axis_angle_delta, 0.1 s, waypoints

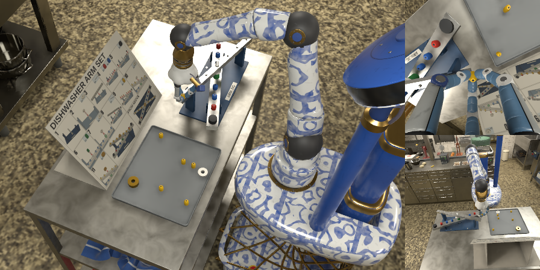R 466 -59 157, 0 1 -100, 87 49 1, 9, tips 0 -12 146, 12 6 146, -10 6 146. Base. Camera 82 837 1360, 18 -53 -83, -93 -37 3

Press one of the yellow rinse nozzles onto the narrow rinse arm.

position: 0.4 -3.5 1.7; rotation: -0.65 0.74 -0.16 0.4; gripper: 0.0; thumb: 0.0 1.4 -0.8; index: -2.0 -1.1 -1.3; middle: 1.9 -1.1 -1.3
base: 0.0 0.0 0.0
